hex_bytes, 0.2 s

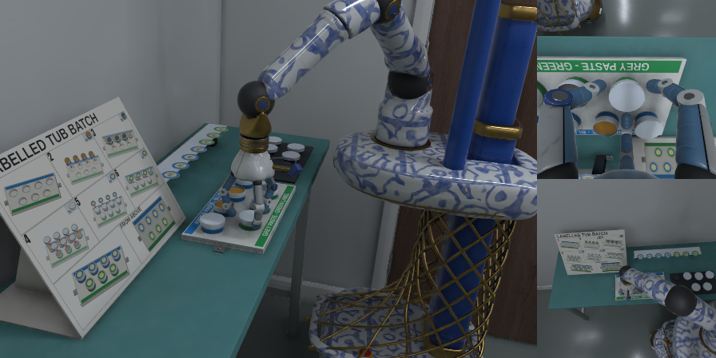R -8 534 1035, 0 100 0, -69 0 -72, 64, tips 0 -40 146, 35 20 146, -34 20 146. Base. Camera 578, 2 40 92, 100 -6 0

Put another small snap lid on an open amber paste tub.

7887796E780080080089F800800800800800800800800800800800800
